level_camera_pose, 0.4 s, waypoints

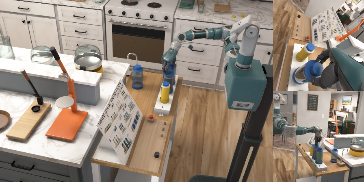R 235 1105 1702, 0 100 1, -68 1 -73, 46, tips 15 17 125, 24 77 126, 6 78 126, -10 40 66, -21 39 60. Base. Camera 2185, 1 60 80, 100 -2 0
R559776676500600501432501427046t500500500i500500500m500500500r500500500l500500500 B500500500

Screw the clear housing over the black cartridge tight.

R558776676499600500512500401046t500499500
